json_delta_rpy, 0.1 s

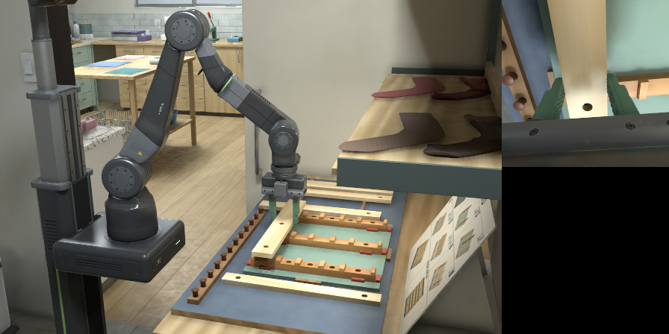R 506 20 75, 0 0 -100, 100 -1 0, 49. Base. Camera 858 -1387 685, -29 91 -30, 96 30 -2

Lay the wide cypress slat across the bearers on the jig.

{"arm": {"position": {"x": -0.5, "y": -0.3, "z": -2.9}, "grip": 0.36}}
